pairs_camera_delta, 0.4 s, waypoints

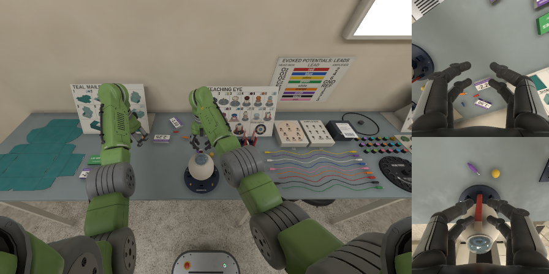R -18 41 785, 0 75 66, 100 0 0, 23, tips 19 -19 146, 18 20 147, -18 20 146, -18 -20 146. L -323 13 761, 0 64 77, -89 -35 29, 33, tips 18 24 147, 18 -25 146, -18 -24 147, -18 25 146. Base. Head 0 50. Camera 785, 0 -64 -77

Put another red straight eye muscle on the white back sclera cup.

R: position x=+52 y=-30 z=-21 rotation rx=+0.2 ry=+12.5 rz=+14.3 grip=+1 index index_x=+0 index_y=+0 index_z=+0 middle middle_x=+0 middle_y=+0 middle_z=+0 ring ring_x=+0 ring_y=+0 ring_z=+0 | L: position x=+0 y=+0 z=+0 rotation rx=+0.0 ry=+0.0 rz=+0.0 grip=+1 thumb thumb_x=+0 thumb_y=+0 thumb_z=+0 index index_x=+0 index_y=+0 index_z=+0 middle middle_x=+0 middle_y=-1 middle_z=+0 ring ring_x=+0 ring_y=+0 ring_z=-1 | base forward=+0 left=+0 turn_left=+0.0 | head pan=-0.1 tilt=+0.0
